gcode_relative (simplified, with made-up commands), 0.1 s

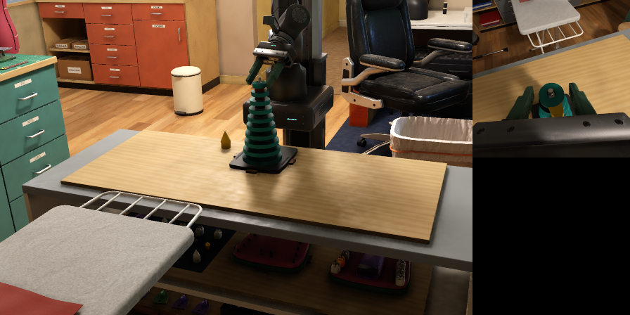R 502 76 255, 76 -21 -62, -27 -96 0, 56. Base. Camera 1922 642 662, -84 -38 -38, -40 92 -5

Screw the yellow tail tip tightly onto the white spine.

G91 G1 X-2.3 Y0.8 Z2.2
